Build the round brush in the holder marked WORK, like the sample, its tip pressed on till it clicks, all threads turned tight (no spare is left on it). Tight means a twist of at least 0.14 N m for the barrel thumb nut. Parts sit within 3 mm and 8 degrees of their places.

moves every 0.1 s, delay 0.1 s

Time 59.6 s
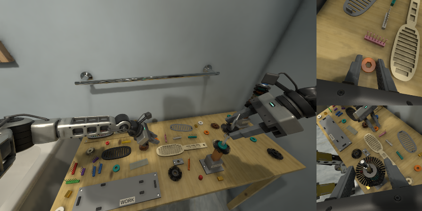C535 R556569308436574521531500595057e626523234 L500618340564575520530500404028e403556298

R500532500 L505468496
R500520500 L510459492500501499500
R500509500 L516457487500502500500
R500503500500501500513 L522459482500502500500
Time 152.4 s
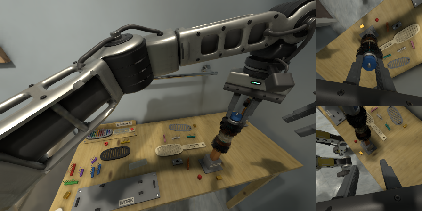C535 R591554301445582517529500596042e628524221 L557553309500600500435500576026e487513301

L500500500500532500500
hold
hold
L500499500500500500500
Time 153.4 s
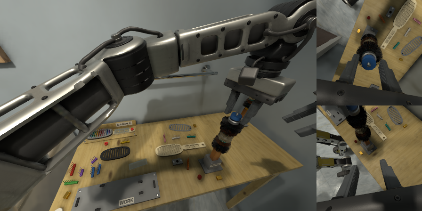C535 R591554301445582517529500596042e628524221 L557552309500600500459500591040e487513301

L500500500500478500500
L500500500500459500500
L500500500500450500500
L500500500500448500500
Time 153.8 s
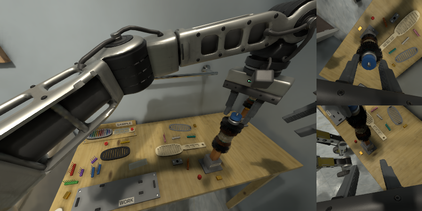C535 R591554301445582517529500596042e628524221 L557552309500600500432500573040e487513301

L500500500500448500500
L500500500500448500500
L500500500500448500500
L500500500500448500500
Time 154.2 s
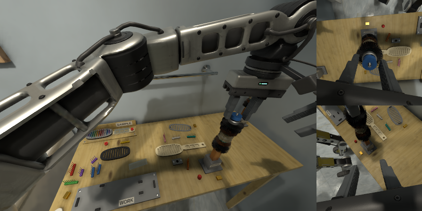C535 R591554301445582517529500596042e628524221 L557553308500600500400500492040e487511301

L500500500500448499500
L500500500500448499500
L500500500500449500500
L500500500500449500500
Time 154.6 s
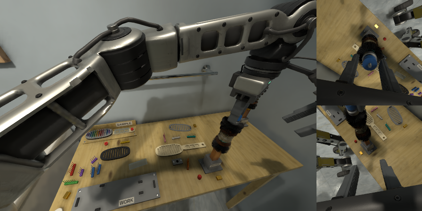C535 R591554301445582517529500596042e628524221 L557553309500600500428500430040e486510301

L500500500500448500500
L500500500500448500500e499492497
L500500500500448500500
L500500500500448500500
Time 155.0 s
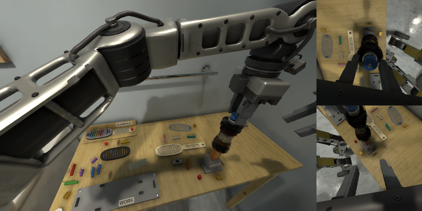C535 R591554301445582517529500596042e628524221 L557553309500600500509500400040e486507299

L500500500500448500500
L500500500500448500500
L500500500500448500500
L500500500500449500500
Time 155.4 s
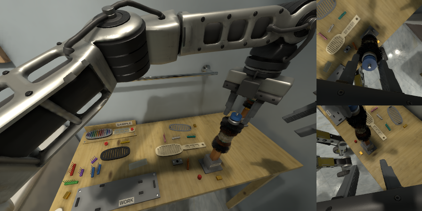C535 R591554301445582517529500596042e628524221 L557553309500600500577500437040e486505298

L500500500500449500500
L500499500500448500500
L500500500500448500500
L500500500500448500500
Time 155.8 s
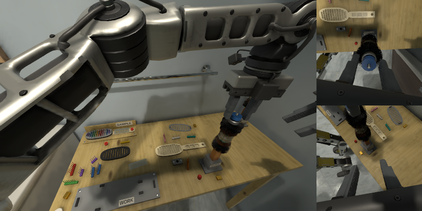C535 R591554301445582517529500596042e628524221 L557552309500600500600500501040e486503297

L500500500500448500500
L500500500500448500500
L500500500500449500500
L500500500500452500500
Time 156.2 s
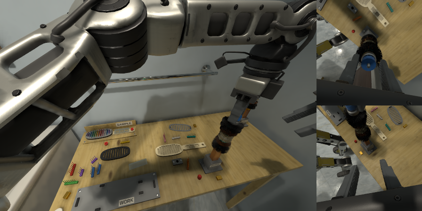C535 R591554301445582517529500596042e628524221 L557553309500600500562500578040e486500295

L500500499500470500500
L500500500500490500500
hold
L500500500500500500480
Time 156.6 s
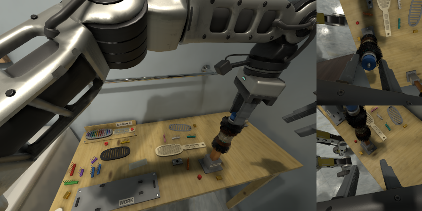C535 R591554301445582517529500596042e628524221 L557553309500600500530500595040e486499295

hold
hold
hold
L500500500500504500500
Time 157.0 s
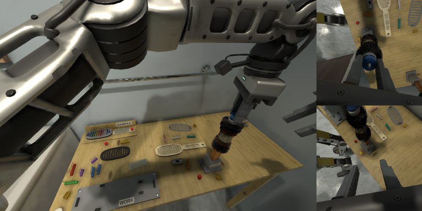C535 R591554301445582517529500596042e628524221 L557553309500600500530500595026e486499295

L500500500500523500491
L500500500500544500500
L500500500500553500500
L500500500500555500500
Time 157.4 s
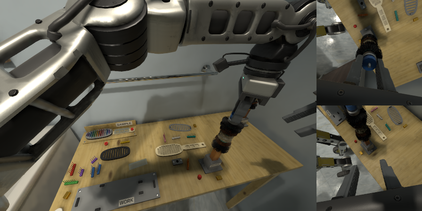C535 R591554301445582517529500596042e628524221 L557553308500600500561500579026e486500296

L500500500500555500500
L500500500500554500500
L500500500500554500500
L500500500500555500500
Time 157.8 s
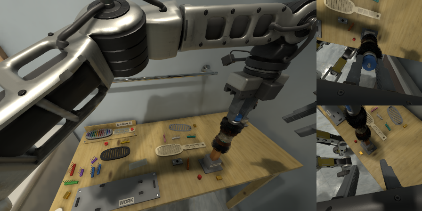C535 R591554301445582517529500596042e628524221 L557553308500600500600500498026e486504298

L500500500500555500500
L500500500500555500500
L500500500500555500500
L500500501500555500500
